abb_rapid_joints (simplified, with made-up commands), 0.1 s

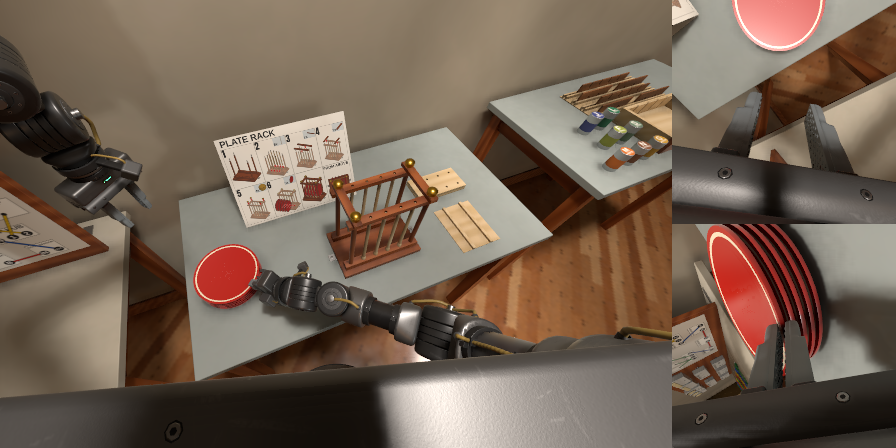R joints 21 -1 -69 73 -7 -26 -68, 425 203 842, 38 73 -56, -26 -50 -83, 5. L joints 118 50 -127 111 -69 11 -149, 481 380 1132, 0 0 -100, -89 45 -1, 40. Torso joints 896. Base. Head -4 56. Camera 121 -5 1579, 56 -4 -83, -8 -100 0
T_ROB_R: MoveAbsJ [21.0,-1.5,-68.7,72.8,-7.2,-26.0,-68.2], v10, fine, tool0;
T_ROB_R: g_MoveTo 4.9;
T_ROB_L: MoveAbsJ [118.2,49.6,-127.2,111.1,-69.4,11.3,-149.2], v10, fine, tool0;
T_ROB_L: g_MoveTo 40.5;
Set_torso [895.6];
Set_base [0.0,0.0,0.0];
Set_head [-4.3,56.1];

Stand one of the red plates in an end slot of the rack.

T_ROB_R: MoveAbsJ [20.7,-0.8,-68.7,74.1,-7.3,-26.6,-68.1], v60, fine, tool0;
T_ROB_R: g_MoveTo 0.4;
Set_head [-4.2,56.1];
